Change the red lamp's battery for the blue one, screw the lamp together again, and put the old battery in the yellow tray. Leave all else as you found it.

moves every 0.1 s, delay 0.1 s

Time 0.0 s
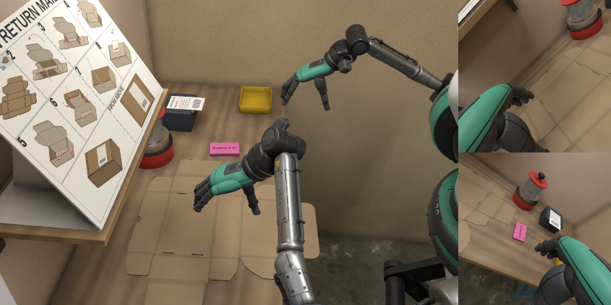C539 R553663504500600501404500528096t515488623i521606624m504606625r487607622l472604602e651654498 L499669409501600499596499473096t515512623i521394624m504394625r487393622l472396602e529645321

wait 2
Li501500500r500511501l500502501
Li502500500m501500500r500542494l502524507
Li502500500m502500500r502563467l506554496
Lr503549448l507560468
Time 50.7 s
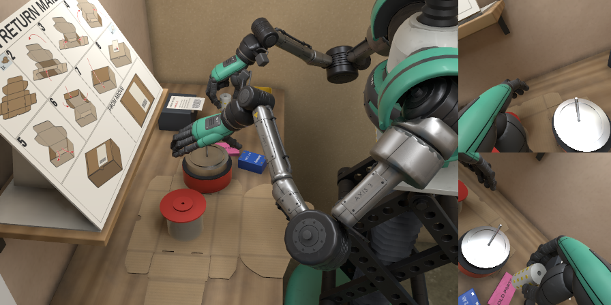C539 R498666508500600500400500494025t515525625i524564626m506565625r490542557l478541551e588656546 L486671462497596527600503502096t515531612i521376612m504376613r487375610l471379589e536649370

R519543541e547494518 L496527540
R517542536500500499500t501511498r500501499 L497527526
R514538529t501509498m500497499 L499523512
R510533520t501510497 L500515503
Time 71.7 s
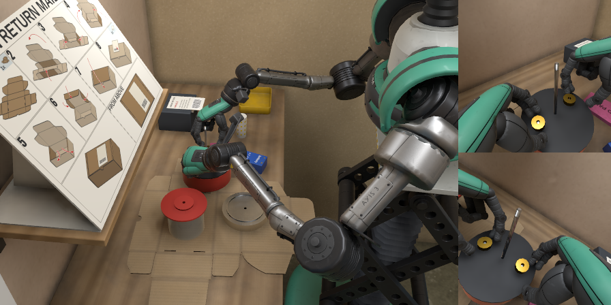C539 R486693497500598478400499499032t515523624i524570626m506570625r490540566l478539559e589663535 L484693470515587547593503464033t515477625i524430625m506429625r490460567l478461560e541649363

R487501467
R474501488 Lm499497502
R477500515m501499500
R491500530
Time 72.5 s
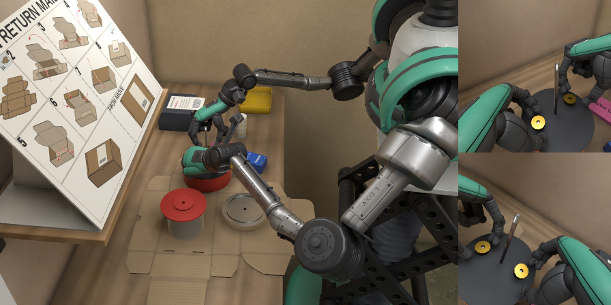C539 R485693497500598478400499499033t516522624i524570626m507570625r490540566l478539559e588663534 L484694469515587547593503464033t515477625i524430625m506430625r490460567l478461560e541649363

R487501468
R475501488m500499500
R478500514 Lm499497503
R491500530
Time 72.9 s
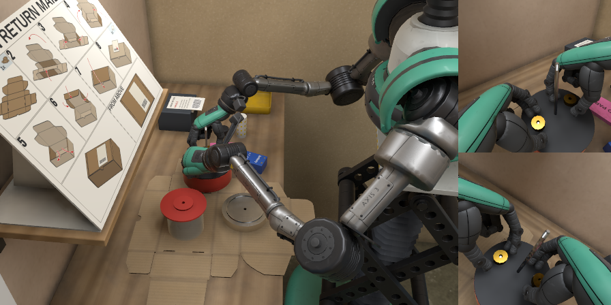C539 R482693488500598478400500499032t515523625i524570626m507570625r490540566l478539559e584664529 L484694469516587547593503464033t515477625i524430625m506430625r490460567l478461560e541649363

R510500530
R522500517t494509499
R520501487t498505499 Lm498498502
R507501466t500501500 Lm498497502
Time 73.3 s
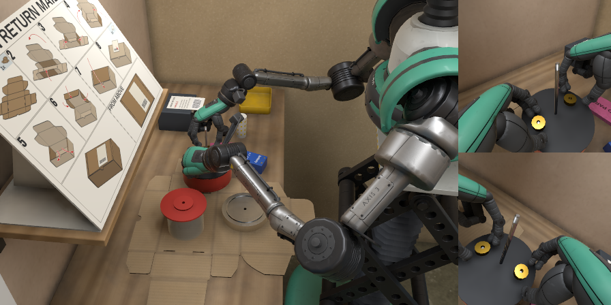C539 R485693497500598478400499499033t515522625i524570626m507570625r490540566l478539559e588664534 L484694469515587547593503464033t515477625i524430625m507430625r490460567l478461560e541649363

R488501468 Lm498496502
R475501488
R477500515m500499500
R491500530
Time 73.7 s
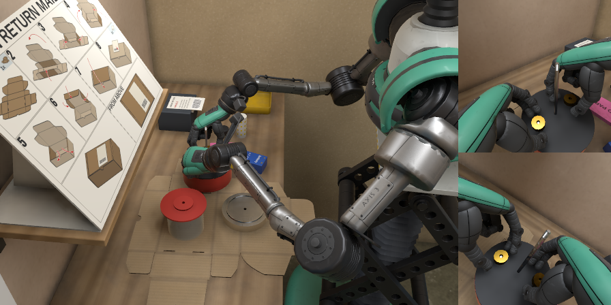C539 R482693487500598478400500499032t515524625i524570626m506571625r490540566l478539559e584664529 L484694469516587547593503464033t515477625i524430625m506429625r490460567l478461560e541649363

R510500530
R523501516t494508499
R520502487t497504499
R507501466t499501500
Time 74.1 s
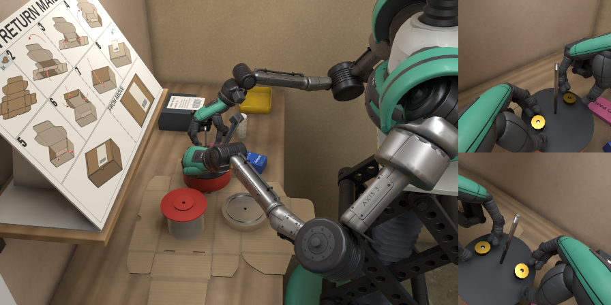C539 R485693497500598478400499499033t515523625i524570626m506570625r490540566l478539559e588664534 L484694469515587547593503464033t515477625i524430625m506429625r490460567l478461560e541649363

R488500468
R475501487t501499500
R477501514 Lm498497503
R491500530
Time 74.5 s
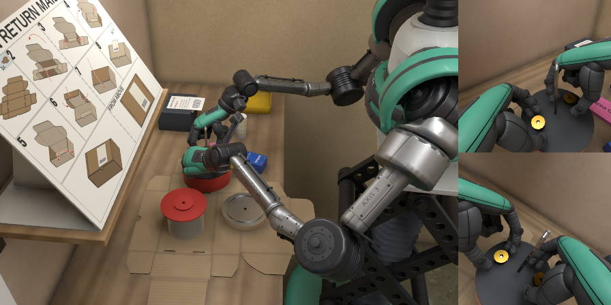C539 R482693487500598478400500499032t515524625i524570626m506570625r490540566l478539559e584664528 L484694469516587547593503464033t515477625i524430625m506429625r490460567l478461560e541649363

R511500530
R523500517t494507499
R520502487t497504499
R506501466t499501500
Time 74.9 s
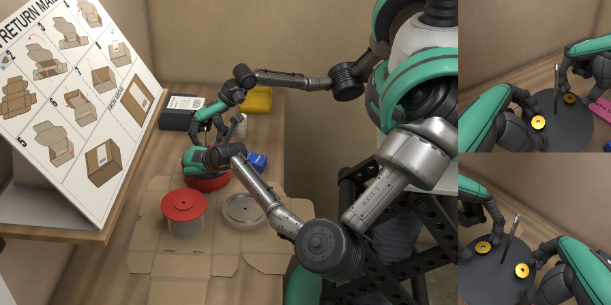C539 R485693497500598478400499499033t516522625i524570626m506570625r490540566l478539559e588664533 L484693469515587547593503464033t515477625i524430625m506430626r490460567l478461560e541649363

R488501468 Lm499497502
R475501487 Lm499496502
R478500514
R490500530e497492515
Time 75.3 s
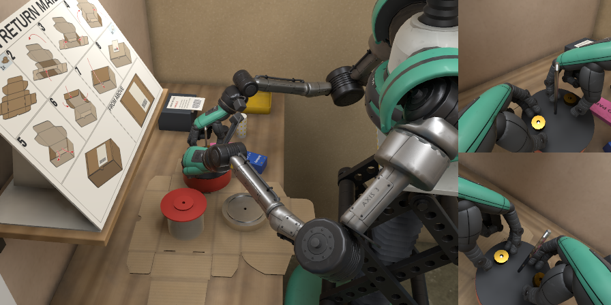C539 R482693487500598478400499499032t515523624i524570626m506570625r490540566l478539559e584664528 L484693469515587547593503464033t515477625i524430625m506429626r490460567l478461560e541649363

R503501529
R510501516t496509499
R510501495t499504500 Lm498498502
R504500483t500501500
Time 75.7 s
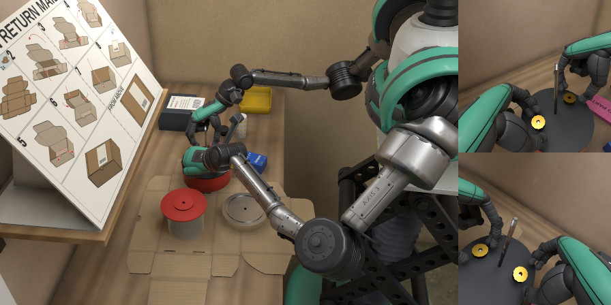C539 R483693497500598478400499499033t515523625i524570626m506570625r490540566l478539559e586663533 L484694469515587547593503464033t515477625i524430625m506429625r490460567l478461560e541649363

R500500484
hold
R499501499
hold
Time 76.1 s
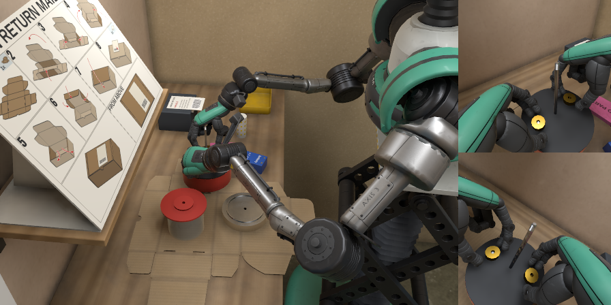C539 R484693492500598478400499499031t515524625i524570626m506570625r490540566l478539559e586664531 L484694469516587547593503464033t515477625i524430625m506429625r490460567l478461560e541649363

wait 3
R499501500
hold
hold
R498501510500499499500
R499501519500497499500
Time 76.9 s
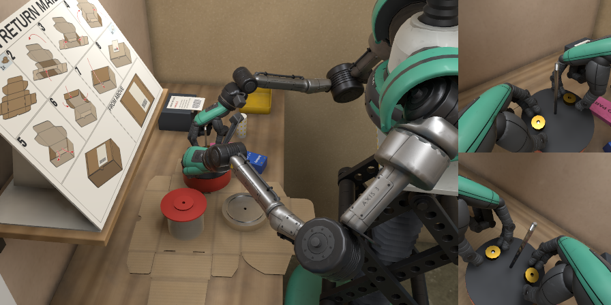C539 R484693492500598478400499499031t515524625i524570626m506570625r490540566l478539559e586664531 L484694469515587547593503464033t515477625i524430625m506429625r490460567l478461560e541649363

R505501517
R511501505m500501500
R510501481
R503501464 Lm498497503
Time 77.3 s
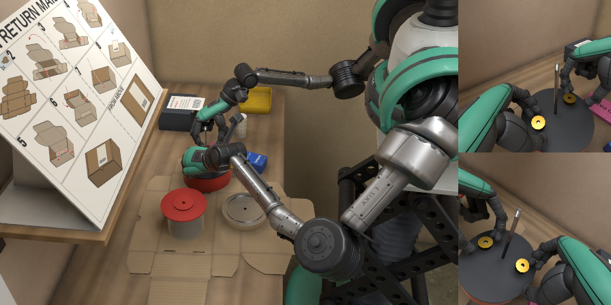C539 R486693497501598478400500496032t515524625i524570626m506571625r490540566l478539559e589663535 L484694469515587547593503464033t515477625i524430625m506430625r490460567l478461560e541649363

R488501468
R476501488m500497500
R477501515m500499500
R490501530
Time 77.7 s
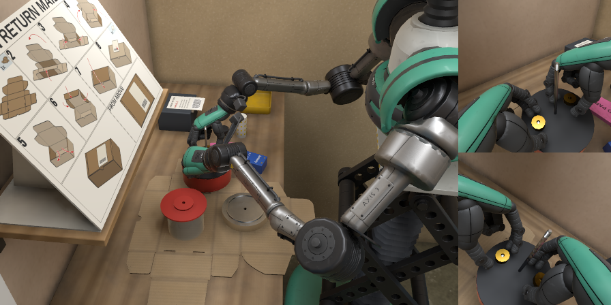C539 R482693487501598478400500496032t515524625i524570626m506570625r490540566l478539559e583664529 L484693469515587547593503464033t515477625i524430625m506429626r490460567l478461560e541649363

R510501529
R522501515t496508499
R520501487
R508501467t500501500 Lm499497502
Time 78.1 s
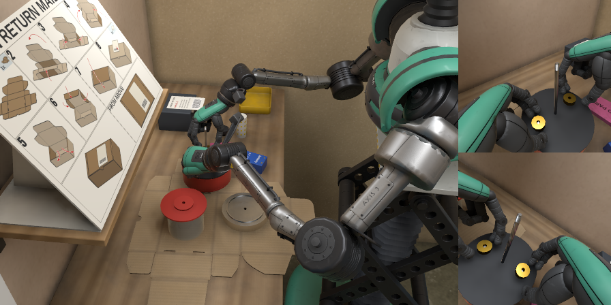C539 R485693496501598478400500496032t515523625i524570626m506570625r490540566l478539559e588663534 L484693469515587547593503464033t515477625i524430625m506430626r490460567l478461560e541649363

R489501469t501500500
R475502488m500497500
R476501514t500499500 Lm498497502
R490501530m500500501
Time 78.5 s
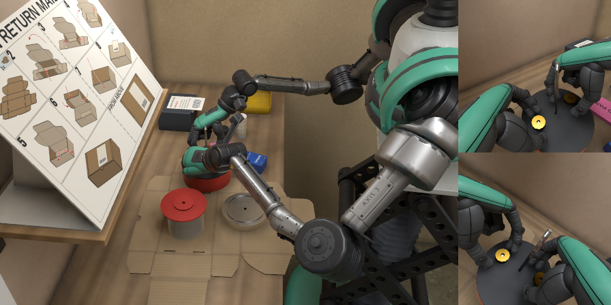C539 R482693487501598478400500496031t515524625i524570626m506570625r490540566l478539559e584664529 L484693469515587547593503464033t515477625i524430625m507429626r490460567l478461560e541649363

R510501530m500501501
R523501516t496508499
R521502487 Lm498498501
R508501466t500501500
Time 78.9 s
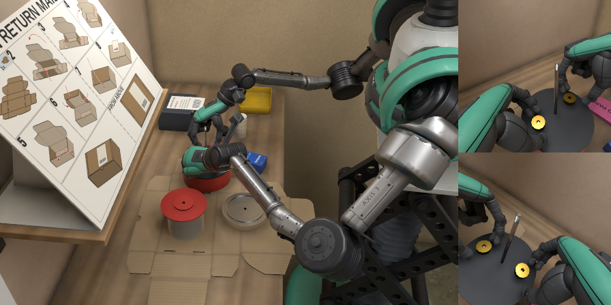C539 R485693497501598478400500496033t515522625i524570626m506570626r490540566l478539559e588663534 L484694469515587547593503464033t515477625i524430625m506430625r490460567l478461560e541649363

R489502468
R476502487 Lm499497502
R477501514
R489501530
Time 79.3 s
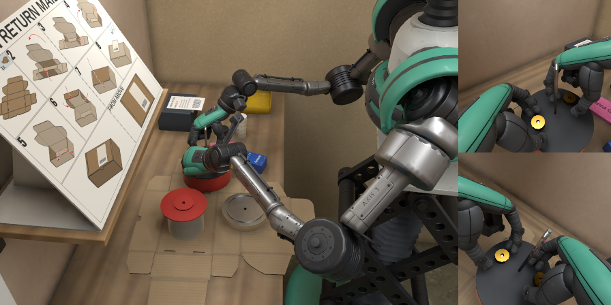C539 R482693487501598478400500496031t515523625i524570626m506568625r490540566l478539559e584664529 L484694469516587547593503464033t515477625i524430625m506429625r490460567l478461560e541649363

R503501529m500502500 Lm498498503
R510501516t496509499
R510501495t499504499
R505500482t500501500 Lm498498503
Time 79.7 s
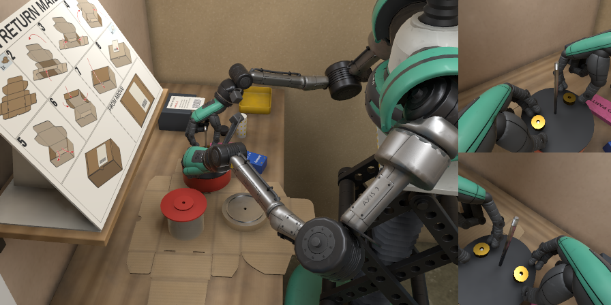C539 R482693497501598478400500496033t515523625i524570626m506570625r490540566l478539559e585663533 L484694469515587547593503464033t515477625i524430625m506429625r490460567l478461560e541649363

R501501483
hold
hold
hold
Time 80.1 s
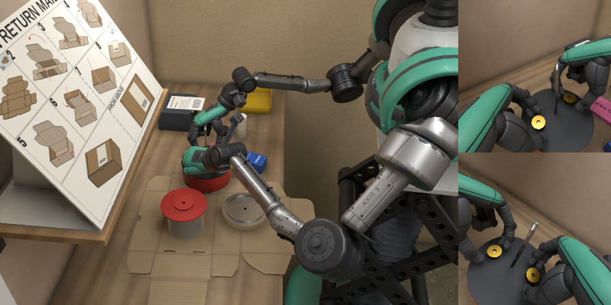C539 R484693491501598478400500496032t515524625i524570626m506570625r490540566l478539559e586664531 L484693469515587547593503464033t515477625i524430625m506430626r490460567l478461560e541649363

Rm500500501
R499501501499500500500 L501510498497500498500
R499503502495500500500 L502509498493500499500
R499506503490501499500 L502506499488499501500m498497502
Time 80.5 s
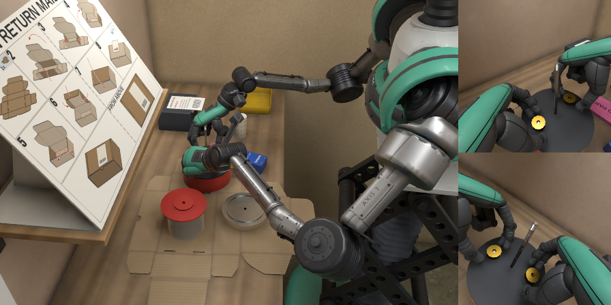C539 R484693491501597478400500496032t515524625i524570626m506570625r490540566l478539559e586664531 L484693469515587547593503464033t515477625i524430625m506430626r490460567l478461560e541649363

R499508503486502499500 L502504500485499502500
R500510503486502498500 L501503501485499502500
R500511503487502498500m500503502 L500501501487499502500m499499500
R501513503489501498500 L500500500489500502500e490496510
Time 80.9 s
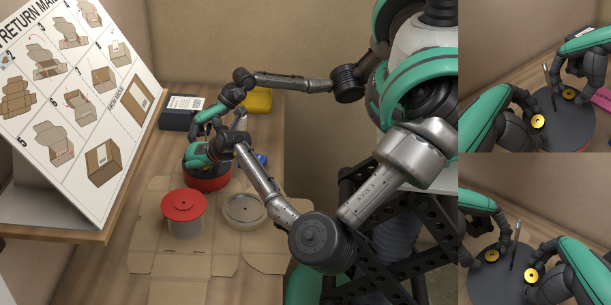C539 R483693492499592462400498498031t515524625i524570626m507568624r490540566l478539559e588664532 L484693469511594531593501464034t515477625i524430625m505428627r490460567l478461560e538649367

R501512501493501498500 L499500500493500502500
R502512500497500497500m499505503 Lm501501499
Rm498506504 L499500501m501502499
Rt500500499m498507504 Lm501502499
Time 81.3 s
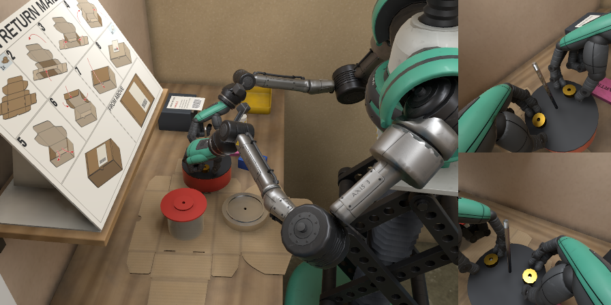C539 R483693492498588452400498500030t515523625i524570626m507567623r490540566l478539559e590665532 L484693469508597522594501465034t515477625i524430625m505428626r490460567l478461560e536648370

Rm498508504 L499500502
Rm498508505 L500501511499499499500
Rm498509505 L502501520499498499500
Rm499509505 L508501515500498500500
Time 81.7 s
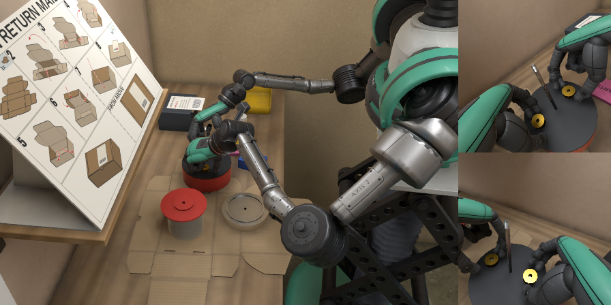C539 R483693492498588452400497499031t515523624i524570626m506568623r490540566l478539559e590665532 L485693470508597521594500465033t515477625i524430625m506429625r490460567l478461560e535648372

Rt500500501m499510505 L510501500
Rm499511506 L502502478
L490501466
R501513500m498512505 L477502476m499507498
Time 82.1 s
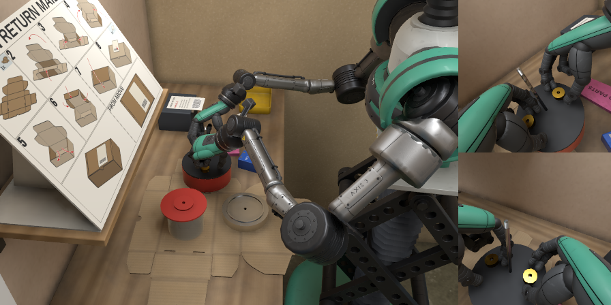C539 R483693492498587451400497499031t515523625i524570626m506568624r490540566l478539559e590665532 L488693472507597522594501466036t515477625i524430625m507424627r490460567l478461560e536649372

L473502500i499504500
Rm498513505 L484501524i499503500m500501500e487500525
L501501533i500501500e491503526
Rm499515505 L519501522t503498500
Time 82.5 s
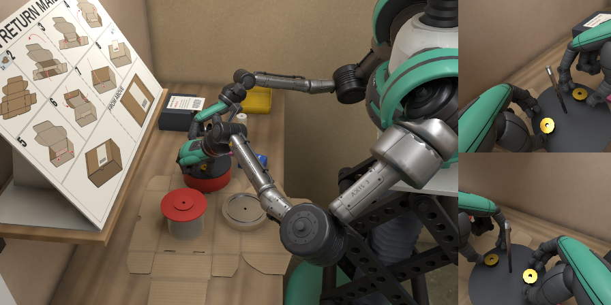C539 R483693492498588452400497499031t515523625i524570626m506568624r490540566l478539559e590665532 L480693469508597522594500467034t512478625i524430626m506430625r490460567l478461560e534648372

L525500503t507493500
Rm499516505 L513501477
L494501465t500499500
Rm498516505 L477503477
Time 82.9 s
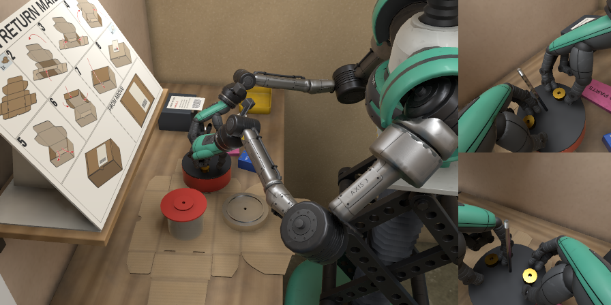C539 R483693492498587451400497499031t515523625i524570626m507568625r490540566l478539559e590665532 L488693472507597522594501466035t516476625i524430625m507424627r490460567l478461560e536649371

L473504500m500505499
Rm498517506 L484502524m500501500
L501500532e491503526
L519500522m500499500
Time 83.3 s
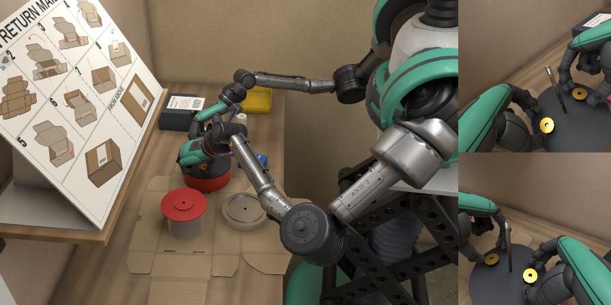C539 R483693492498588452400497499031t515523625i524570626m506568625r490540566l478539559e590665532 L480693469508597521594500467033t512478625i524430625m506430625r490460567l478461560e534648372

Rm498518506 L525501503t507494500
Rm498519505 L512502478
L493502465t501499500
L477502476m499507499
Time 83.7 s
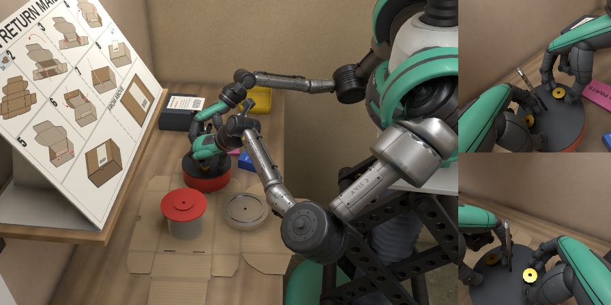C539 R483693492498587451400497499031t515523625i524570626m506569625r490540566l478539559e590665532 L488693472507597522594501466035t516477625i524430625m507424627r490460567l478461560e536649371

Rm498519505 L473503499t499500500m499505499
L484501524
Rm499520505 L500501533m500499500e491503526
L518501522m500499500
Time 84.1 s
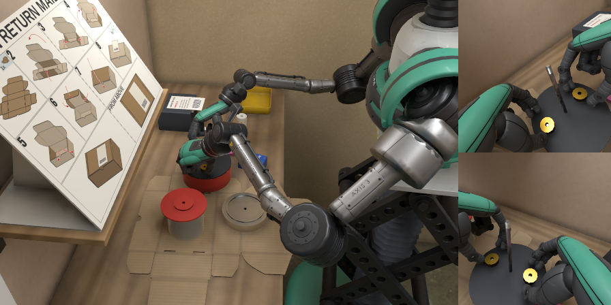C539 R483693492498588452400497499032t515523625i524570626m506570625r490540566l478539559e590665532 L480693469508597522594500467033t513478625i524430625m506430625r490460567l478461560e534648372

L525501503t507494499
L513502478t503497499
L494501465t501500500
L477502477m499507498
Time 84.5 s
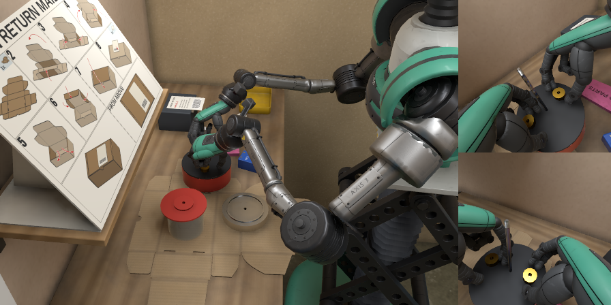C539 R483693492498587451400497499032t515523625i524570626m507570625r490540566l478539559e590665532 L488693472507597522594501466035t516476624i524430625m507423627r490460567l478461560e536649371

L472504499t499501500m500506498
L483502524t499500500m500501500
L500501532e491503526
Rm498520505 L519501522
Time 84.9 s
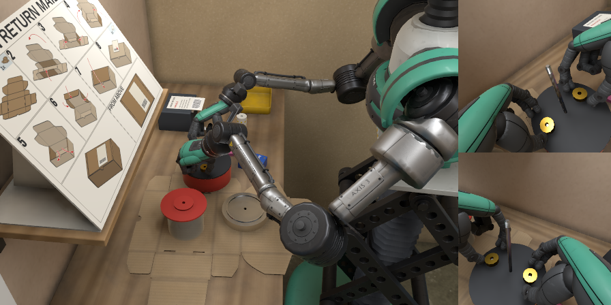C539 R483693492498588452400497499032t515523625i524570626m506570625r490540566l478539559e590665532 L480693469508597522594500467034t513478624i524430625m506430625r490460567l478461560e534648372

L525500503t506493500
L513502477t502497500
Rm497519504 L493501465
L477503477m499507498
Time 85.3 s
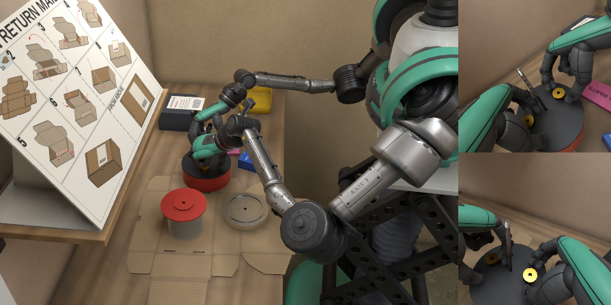C539 R483693492498587451400497499032t515523625i524570626m507571625r490540566l478539559e590665532 L488693472507597522594501466035t515476625i524430625m507423627r490460567l478461560e536649371

L472503500m500506498
L483501524m500501500
L500500532t500501500
L519501522e499505511
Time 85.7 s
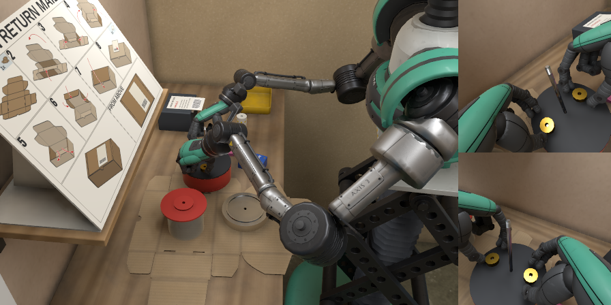C539 R483693492498588452400497499032t515523625i524570626m506571625r490540566l478539559e590665532 L480693469508597522594500467033t512478625i524430625m506430625r490460567l478461560e534647372

Rm498518505 L525502503t506494500
L512502478
Rm498518505 L493501465t500499500
L477502477m499507498
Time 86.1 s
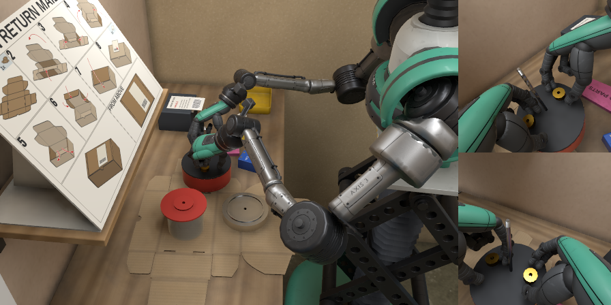C539 R483693492498587451400497499033t515523625i524570626m506571625r490540566l478539559e590665532 L488693472507597522594501466035t516477625i524430625m507423627r490460567l478461560e536649371

L472503499m500506498
L484501524m500501500
Rm499517506 L501501532
L519501522e500505511
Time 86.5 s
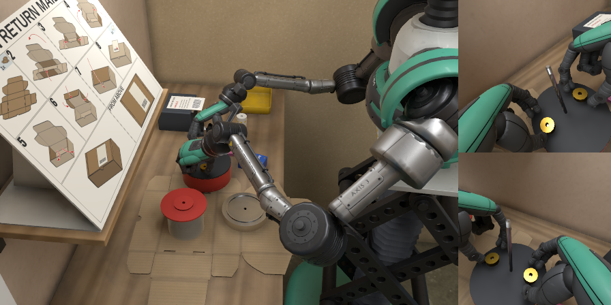C539 R483693492498588452400497499032t515523625i524570626m506571625r490540566l478539559e590665532 L480693469508597522594500467033t513478625i524430625m506431625r490460567l478461560e534647372

L525501503t506494500e506503493
Rm498517505 L512502478e509497476
L493502465t500499500
Rm498517504 L477503476
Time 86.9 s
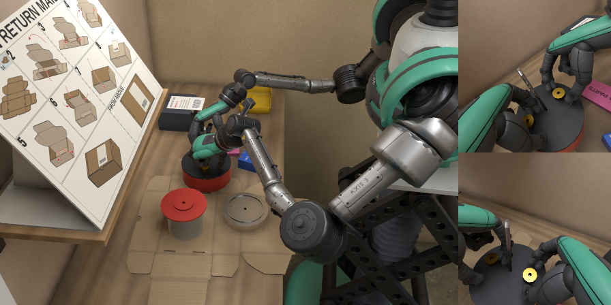C539 R483693493498587451400497499032t515523625i524570626m507571626r490540566l478539559e590665532 L488693472507597522594501466035t516477625i524430625m507424627r490460567l478461560e535648371

L472503499m499506498
L483500524m500501499
Rm498517504 L501501533
L519501522
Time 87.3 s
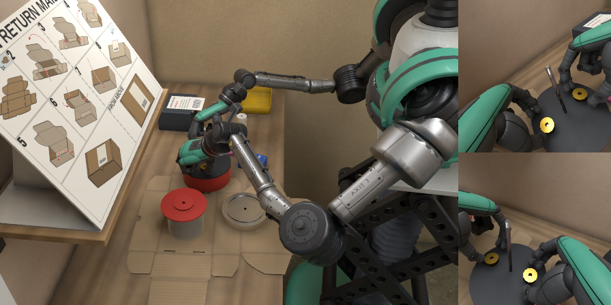C539 R483693492498588452400497499032t515523625i524570626m506571625r490540566l478539559e590665532 L480693469507597521594500467033t512478625i524430625m506431625r490460567l478461560e534647372

L525501503t507494499
L512502477e508496475
L494502465t501500500
L477503476t499500500
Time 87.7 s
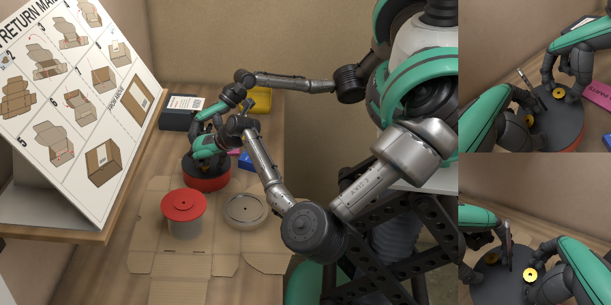C539 R483693492498587451400497499033t515523625i524570626m507571625r490540566l478539559e590665532 L488693472507597522594501466035t516476624i524430625m507424626r490460567l478461560e536649371

L472503500m499505499
Rm498516505 L483500524i499504499m500501500
L501501533i500501500
L519501522t503499500
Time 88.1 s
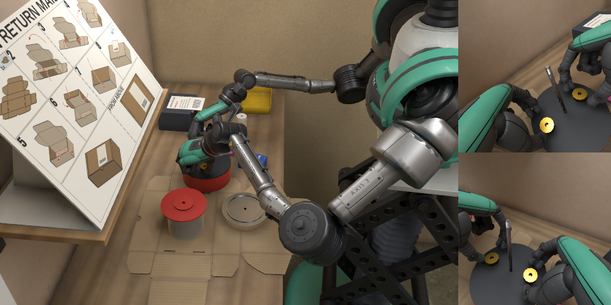C539 R483693492498588452400497499032t515523625i524570626m506571625r490540566l478539559e590665532 L480693469508597521594500467033t512478624i524430625m506430625r490460567l478461560e534647372

L525501503t507494500
L513502477e508497475
L494502465t500499500e505490470
L477503477
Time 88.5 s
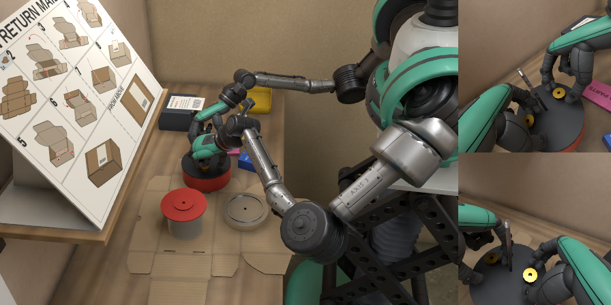C539 R483693492498587451400497499032t515523625i524570626m507571625r490540566l478539559e590665532 L488693472507597522594501466035t516477624i524430625m508424627r490460567l478461560e536649371

L472502500m499506499
L483500524i499504499m500501500
L500501532i500501500
Rm497515505 L512501524
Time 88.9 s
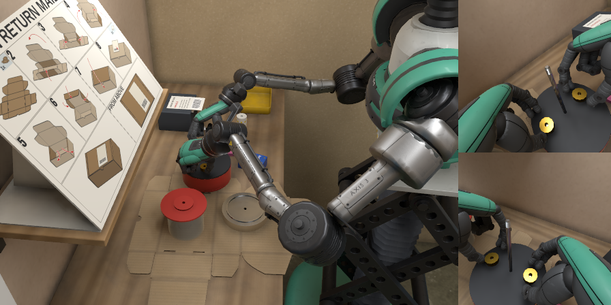C539 R483693492498588452400497499032t515523625i524570626m506571625r490540566l478539559e590665532 L480693469507597521594500467033t512478624i524430625m506430625r490460567l478461560e533647372

L514501509t507493500i500499500
Rm497515504 L506502491t503497500
L498502483t501499500
Rm498515504 L494501487t499500500
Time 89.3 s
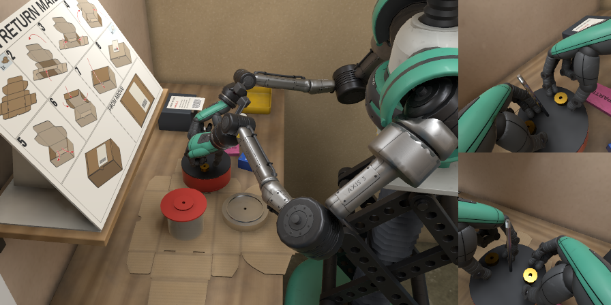C539 R483693492498587452400497499032t515523625i524570626m506571625r490540566l478539559e590665532 L485693473507597522594500467031t516476624i524430625m507430625r490460567l478461560e534649374

hold
hold
hold
hold
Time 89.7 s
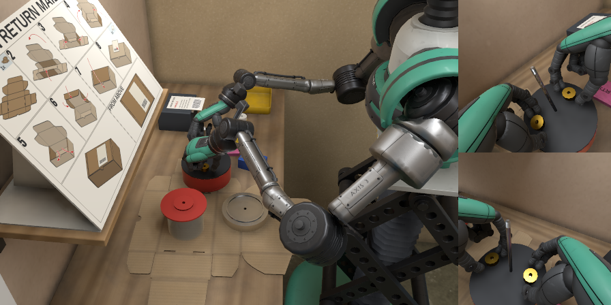C539 R483693492498587452400497499032t515523625i524570626m506571625r490540566l478539559e590665532 L484693470507597522594500467032t515476624i524430625m507430625r490460567l478461560e535648372

hold
L497502500
L497503501
hold
hold
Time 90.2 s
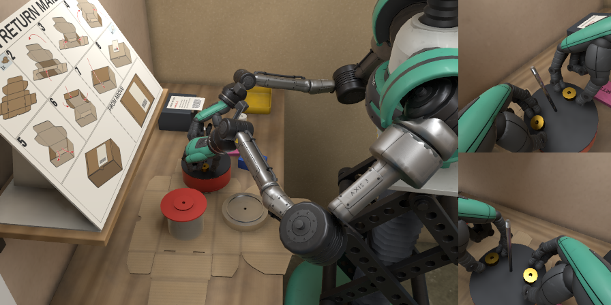C539 R483693492498587452400497499032t515523625i524570626m506571625r490540566l478539559e590665532 L484693470507597522594500467032t515476624i524430625m507430625r490460567l478461560e535648372

Rm499514505
hold
L499501504
L502501512500502499500
L506501514
Rm498514505 L510501507e500499501
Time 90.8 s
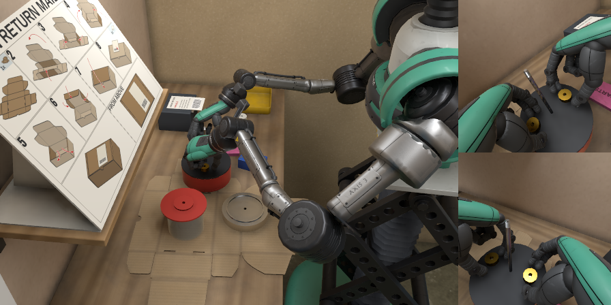C539 R483693492498588452400497499032t515523625i524570626m507571625r490540566l478539559e590665532 L485693473508597522594500465032t515476624i524430625m507430625r490460567l478461560e534649373

L507501491
L496501471
L483502468499500500500
L473502486
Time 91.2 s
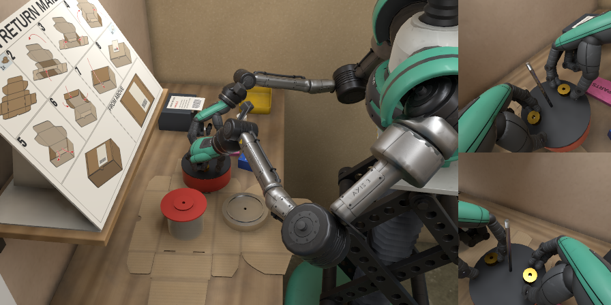C539 R483693492498587451400497499032t515523625i524570626m507571625r490540566l478539559e590665532 L486693468508597522594500465036t515476624i525425626m507426626r490460567l478461560e535647370

L476501511i499506499
L491501530i499502500
L509501529500500500500
L524501516t506496500
